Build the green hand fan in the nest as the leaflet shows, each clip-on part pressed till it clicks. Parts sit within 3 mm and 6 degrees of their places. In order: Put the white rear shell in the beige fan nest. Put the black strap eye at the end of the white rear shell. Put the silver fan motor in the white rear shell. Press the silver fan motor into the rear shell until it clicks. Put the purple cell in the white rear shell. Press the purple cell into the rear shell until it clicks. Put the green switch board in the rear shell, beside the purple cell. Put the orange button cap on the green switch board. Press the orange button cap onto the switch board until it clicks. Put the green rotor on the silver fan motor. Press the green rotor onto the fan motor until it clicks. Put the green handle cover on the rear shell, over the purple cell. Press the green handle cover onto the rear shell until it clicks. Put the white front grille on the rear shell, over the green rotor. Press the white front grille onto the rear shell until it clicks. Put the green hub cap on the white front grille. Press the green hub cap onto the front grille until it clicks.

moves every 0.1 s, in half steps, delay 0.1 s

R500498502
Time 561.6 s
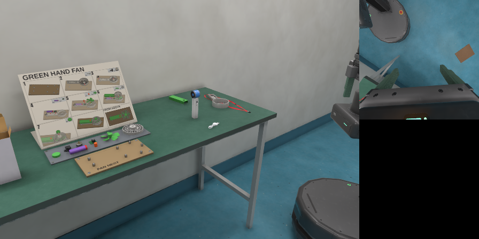C524 R646582464500600500490500400110e704481523

B501501500
B505504500
B510509500
B515514500
B519518500
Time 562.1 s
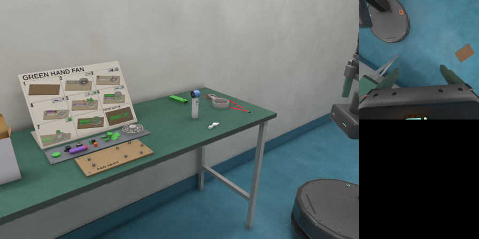C524 R643581462500600500490500400110e702481521

B523522500
R500500502 B527526500
B532529500
B536533500
B539536500
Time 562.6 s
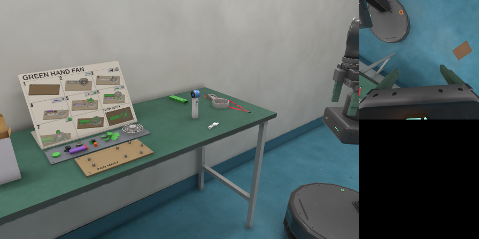C524 R626581450500600500490500400110e687481510

B541539500
B544541500
B547543500
B549545500
B550547500
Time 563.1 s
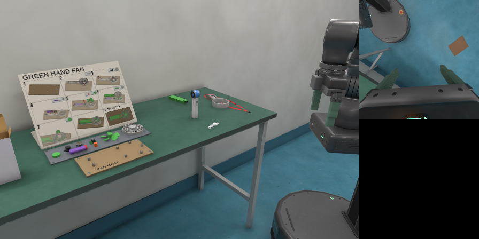C524 R600581430500600500490500400110e661481491

B551549500
B552549500
B553549500
B553549500
B552548500
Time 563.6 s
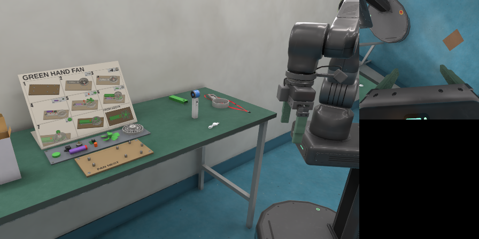C524 R568581406500600500490500400110e630481467

B550547500
B549546500
B548544500
B545542500
B542540500
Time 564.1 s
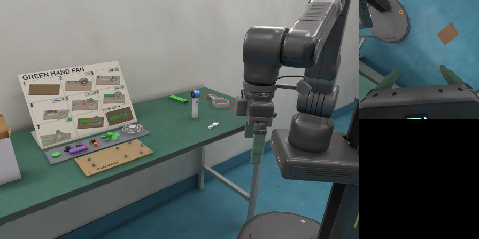C524 R535582381500600500490500400110e594481440

B540537500
B537534500
B533531500
B529527500
B524523500
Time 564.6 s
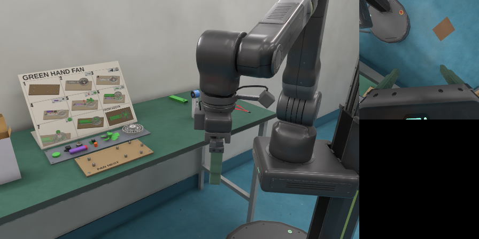C524 R516582366500600500490500400110e576481427

B520519500
B516515500
B512510500
B507506500
hold
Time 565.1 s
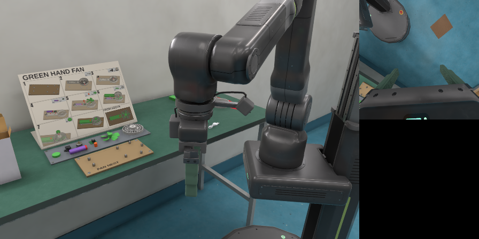C524 R505582359500600500490500400110e564481418

hold
hold
hold
hold
R500498502500522500500
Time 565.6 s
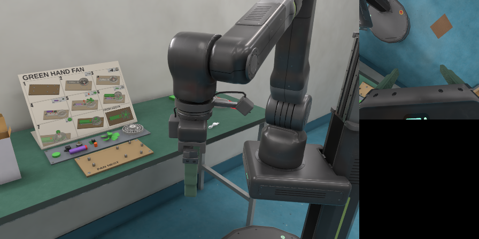C524 R506581359500600500490500400110e564481417

R500498502500548500500
R500500502500566500500
R502500502500578500500
R502498502500582500500
R500498502500580500500
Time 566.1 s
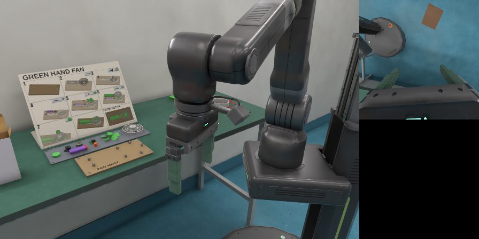C524 R506581359500600500433501425110e564481417

R500500502500570500500
R500500502500556500500
R502496502500532502500
R502494502
R502492502
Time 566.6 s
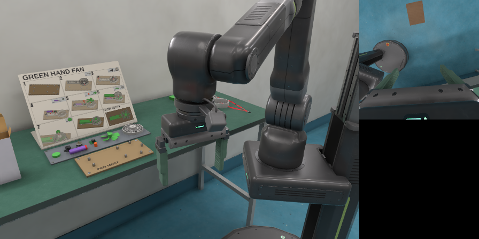C524 R506581359500600501409500459110e564481418

R500492502
hold
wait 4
R502498504
hold
R500498504
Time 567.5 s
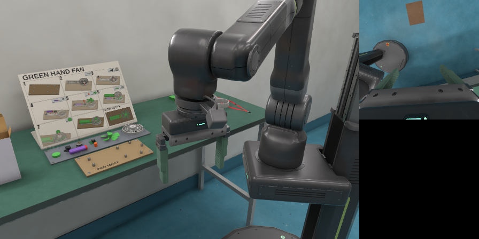C524 R506580359500600501409500459110e564481418

hold
hold
hold
R500500504
R496500506498502498500
R491498513498504498500
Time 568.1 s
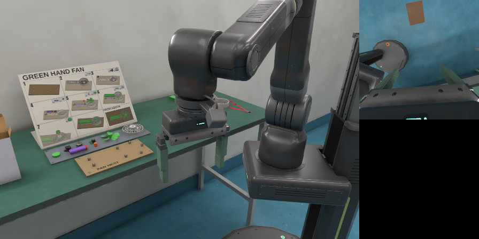C524 R506580359500600500409500459110e564481418

R487498519498506500500
R483500523498508500500
R478500527498510498500
R472502536498510498500
R470502542498512498500
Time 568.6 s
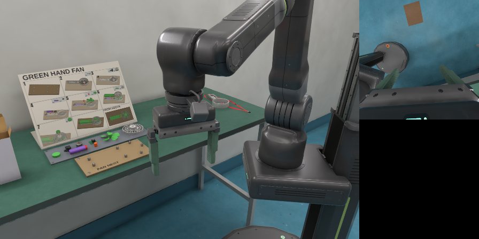C524 R501580365501600498406501466110e563481420

R469500546496514498500
R465500552496516498500
R463502560496518498500
R464502566496520496500
R464500572494522496500
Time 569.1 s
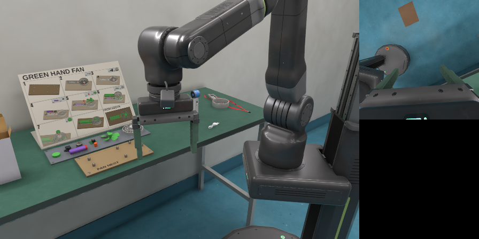C524 R491581379503600494402502480110e560480425

R462500578494524498500
R465500584494524498500
R467502588494526498500
R469502594494528500500
R472502598492528500500
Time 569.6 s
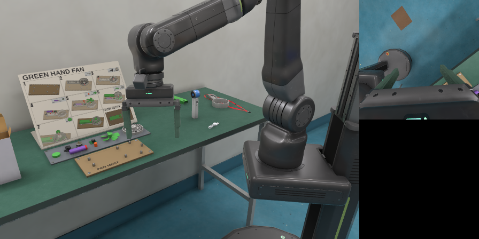C524 R481582402503599487400504504110e557479433

R476500602492530500500
R482500607492532500500
R486500611492532500500
R493502613492532502500
R498502612492534502500
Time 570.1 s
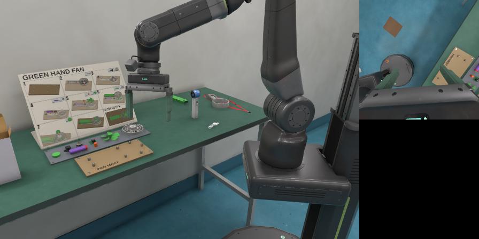C524 R475582431498598478406505533110e557478443

R505500616492534502500
R511500616494534504500
R519500615494536504500
R525500613492536504500
R527500613492538506500
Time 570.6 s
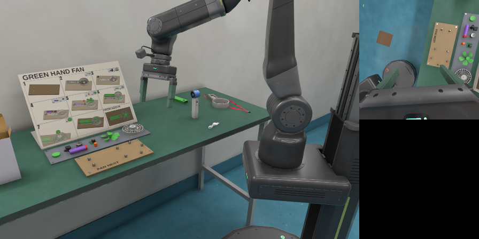C524 R479583466485595472424506564110e561477454

R526500611492538508500
R520502609493538510500
R512502609493540514500
R513502613495542516500
R517500615497542516500
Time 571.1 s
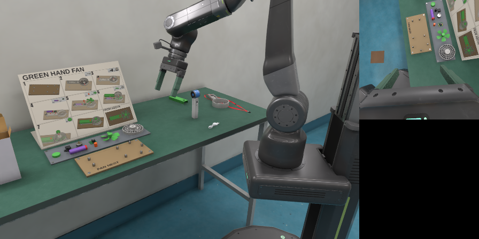C524 R484583497463590475453505588110e564477462

R523498617497542516500
R527498619497542518500
R535498620499542518500
R541498620501542518500
R549496617503540516500
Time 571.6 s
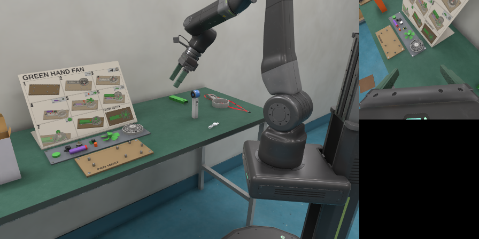C524 R492583527443582490487503599110e565478469

R557496615503540516500
R563496611505540514500
R568494604505540512500
R574494596505538512500
R577496590507536512500
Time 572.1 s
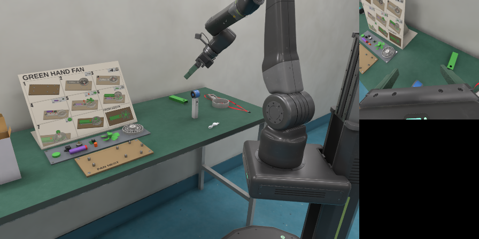C524 R511582561433572518528501596110e571480480

R579496582507534510500
R580496573504532508500
R580496565504530508500
R578498560506528508500
R573498552504526506500
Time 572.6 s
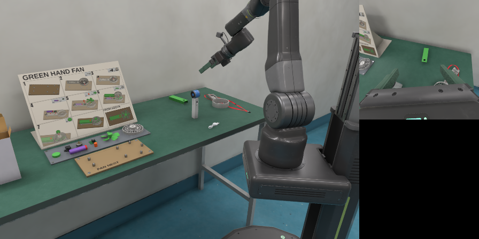C524 R531581580436566539552500585110e576481485

R567496544504522504500
R562496536504520504500
R556498531504518504500
R548498525502516502500
R539498518502514502500
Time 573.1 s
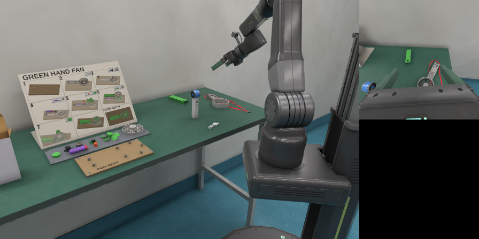C524 R549581591442561554568500573110e581482489

R531498512502510502500
R521500509502506500500
R512498505502504500500
R504498500
hold
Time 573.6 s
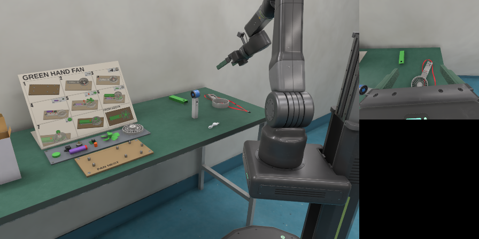C524 R555581594446560559573500568110e583482489

hold
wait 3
R498498494
hold
hold
R500500498
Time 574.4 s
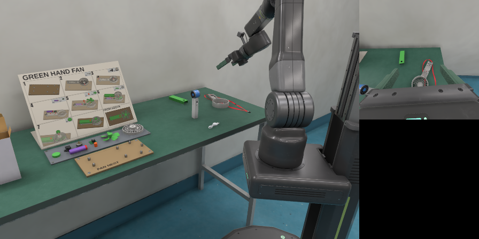C524 R555581593446560559573500568110e583482489

hold
R500500498500500500492
R500514498
R500534498
R498556498
R498572498
R500580498
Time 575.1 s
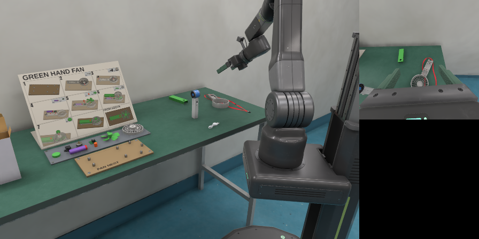C524 R555588593446560559573500568102e583484494

R502582498
R500578498
R500572496
R500556496
R500538498
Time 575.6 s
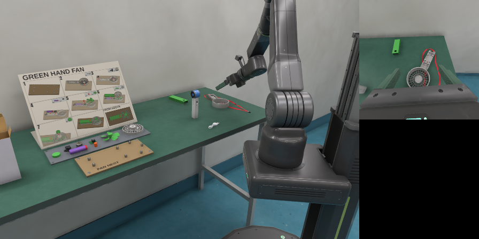C524 R555610593446560559573500568102e585493510

R500520498
R500510498
hold
hold
R498500498
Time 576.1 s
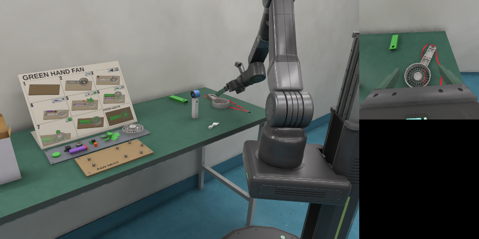C524 R555616593446560559573500568102e586496515

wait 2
R490502501
R480506501
R480520501
R486534501
R492542500
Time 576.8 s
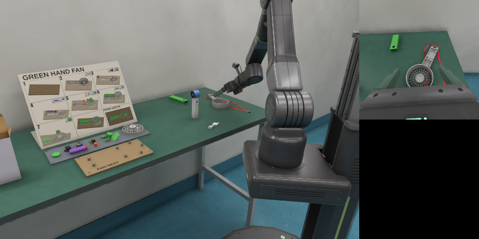C524 R552618594446560559573500568102e584498517

R498544498
R500536498
R500524498
R500510498
hold
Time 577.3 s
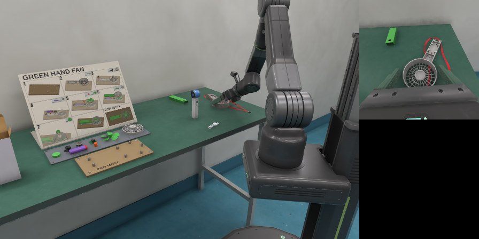C524 R551629594446560559573500568102e585505525

R500500498
R500500498498500500481
hold
hold
hold
